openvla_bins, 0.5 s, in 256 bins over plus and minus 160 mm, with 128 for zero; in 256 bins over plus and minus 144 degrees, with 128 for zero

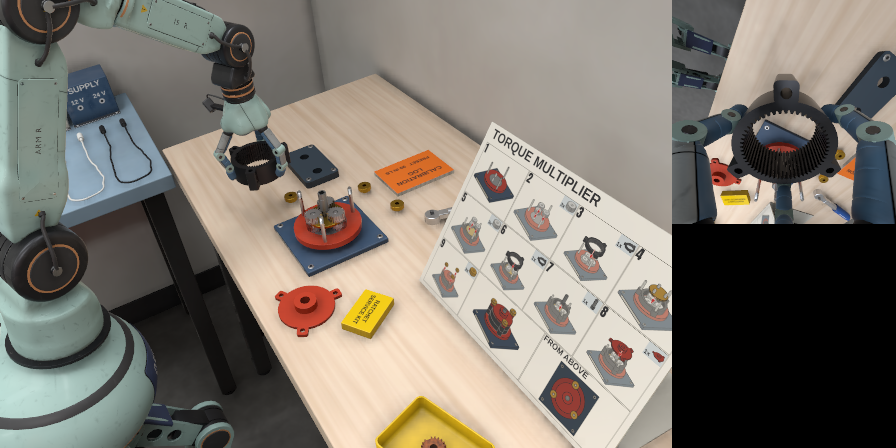R -155 -118 1262, 14 77 62, 89 -38 27, 91, tips 0 -52 146, 46 28 147, -47 27 146. Base. Camera 791, -14 -77 -62

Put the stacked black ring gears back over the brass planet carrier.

195 143 72 128 128 128 136 128 128 128 128 128 128 128 128 128 128 128 128
